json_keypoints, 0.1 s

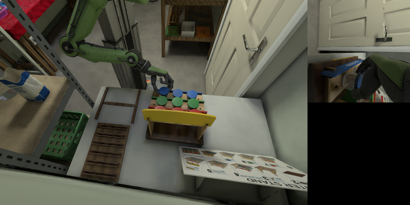R 345 -281 113, 55 -50 -67, 64 77 -5, 45, tips 15 16 124, 24 76 125, 6 76 125, -10 43 56. Base. Camera 547 -687 741, -29 43 -85, 88 47 -6
{"arm": {"points": [279.4, -220.4, 193.5, 324.1, -305.8, 115.0, 365.8, -256.1, 111.5], "thumb": [15.2, 16.1, 124.5], "index": [24.1, 75.9, 125.2], "middle": [6.3, 76.1, 125.3], "ring": [-10.0, 42.8, 55.9]}, "base": [0.0, 0.0, 0.000]}

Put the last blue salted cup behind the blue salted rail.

{"arm": {"points": [279.4, -220.6, 185.4, 328.8, -300.4, 106.5, 361.1, -261.9, 103.8], "thumb": [16.4, 28.0, 123.2], "index": [23.4, 69.9, 124.5], "middle": [6.2, 70.0, 123.6], "ring": [-10.0, 42.9, 55.8]}}
